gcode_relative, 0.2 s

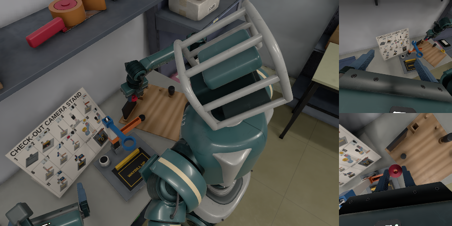R 483 -59 260, 29 -6 -96, -23 -97 0, 34. L 209 432 538, 80 -34 -50, -45 -88 -14, 110. Base. Camera -97 400 1039, 39 -49 -78, -79 -62 -1

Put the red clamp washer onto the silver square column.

T1 G91 G1 X-2.5 Y39.7 Z22.9 A0.1 B-0.4 C4.9 S29.1
